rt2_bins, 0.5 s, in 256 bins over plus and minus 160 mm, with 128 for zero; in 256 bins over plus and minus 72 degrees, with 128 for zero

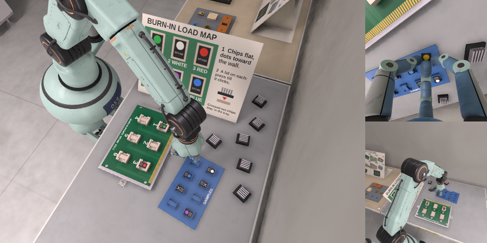R 460 -192 54, 2 0 -100, 91 42 2, 13, tips 0 -17 146, 15 9 147, 8 -4 131. Camera 548 -448 790, -18 44 -88, 95 31 -4

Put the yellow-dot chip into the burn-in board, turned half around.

0 71 148 130 126 127 41 239 128 128 128 128 128 128 128 128 128
